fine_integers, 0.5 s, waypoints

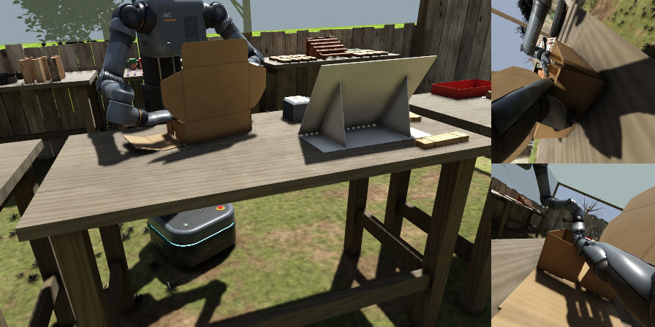R 450 -285 872, -13 49 -86, 21 86 46, 27, tips 58 104 73, 33 141 99, 6 153 102, -22 144 98. L 506 -3 878, 47 -15 -87, 16 98 -8, 8, tips 17 -44 122, 26 -69 124, 6 -68 123, -14 -68 121. Base. Camera 1544 -858 1249, -70 59 -39, 66 75 -4
45024,-28535,87173,-2587,-28554,-7372,2654,5769,10376,7342,3307,14086,9911,560,15273,10162,-2186,14423,9756,50568,-340,87806,1871,26323,-1630,815,1726,-4357,12241,2554,-6887,12366,560,-6757,12325,-1445,-6776,12066,0,0,0

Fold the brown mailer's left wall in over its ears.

45189,-28610,86952,-2633,-28456,-7346,2647,5757,10421,7359,3309,14302,9596,560,15191,10214,-2178,14355,9736,50416,-233,86115,2100,25949,-1199,0,1827,-5448,11839,2554,-6587,12366,560,-6657,12324,-1473,-6607,12022,-2,0,1
